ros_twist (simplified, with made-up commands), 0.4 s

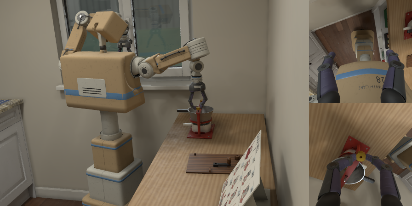R 212 -474 196, 0 -1 -100, -67 74 0, 18, tips 0 -16 146, 0 18 146. L 281 38 422, 0 0 -100, 0 -100 0, 126, tips 0 75 146, 0 -74 147. Base. Camera -1490 -1182 783, 83 48 -29, 48 -87 -7

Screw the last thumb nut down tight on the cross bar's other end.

right_twist: {linear: {x: 0.072, y: 0.045, z: 0.012}, angular: {x: 0.02, y: 0.01, z: 0.08}}
right_gripper: {position: 0.003}
right_thumb: {thumb_x: 0.000, thumb_y: 0.000, thumb_z: 0.000}
right_index: {index_x: 0.000, index_y: 0.000, index_z: 0.000}
left_twist: {linear: {x: 0.001, y: 0.001, z: 0.000}, angular: {x: 0.00, y: 0.00, z: 0.00}}
left_gripper: {position: 0.126}
left_thumb: {thumb_x: 0.000, thumb_y: 0.000, thumb_z: 0.000}
left_index: {index_x: 0.000, index_y: 0.000, index_z: 0.000}
cmd_vel: {linear: {x: 0.000, y: 0.000}, angular: {z: 0.000}}
